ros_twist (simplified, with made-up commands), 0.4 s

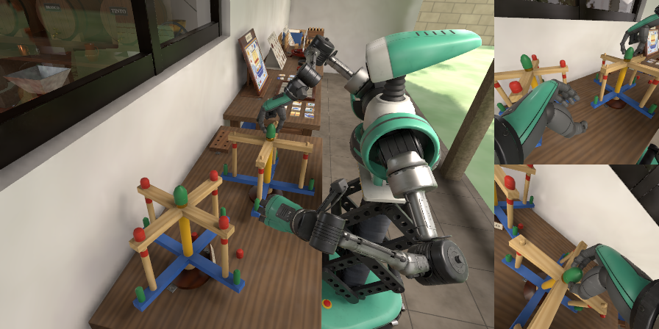R 421 59 308, 1 0 -100, 100 7 1, 26, tips 13 26 124, 24 67 125, 6 67 125, -10 41 58, -21 40 52. L 332 408 250, -1 -65 -76, -94 28 -22, 46, tips 15 -16 124, 21 -78 125, 4 -77 125, -13 -78 121, -28 -80 109. Base. Camera 317 978 774, 17 -81 -56, -98 -22 2

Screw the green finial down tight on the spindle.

right_twist: {linear: {x: 0.001, y: -0.001, z: -0.001}, angular: {x: -0.01, y: 0.02, z: 1.12}}
right_gripper: {position: 0.029}
right_thumb: {thumb_x: -0.008, thumb_y: -0.043, thumb_z: 0.009}
right_index: {index_x: 0.003, index_y: 0.022, index_z: 0.005}
right_middle: {middle_x: -0.001, middle_y: 0.018, middle_z: 0.006}
right_ring: {ring_x: 0.000, ring_y: -0.003, ring_z: 0.000}
right_little: {little_x: 0.000, little_y: 0.000, little_z: 0.000}
left_twist: {linear: {x: 0.000, y: 0.000, z: 0.000}, angular: {x: 0.00, y: 0.00, z: 0.00}}
left_gripper: {position: 0.046}
left_thumb: {thumb_x: 0.000, thumb_y: 0.000, thumb_z: 0.000}
left_index: {index_x: 0.000, index_y: 0.000, index_z: 0.000}
left_middle: {middle_x: 0.000, middle_y: 0.000, middle_z: 0.000}
left_ring: {ring_x: 0.000, ring_y: 0.000, ring_z: 0.000}
left_little: {little_x: 0.000, little_y: 0.000, little_z: 0.000}
cmd_vel: {linear: {x: 0.000, y: 0.000}, angular: {z: 0.000}}
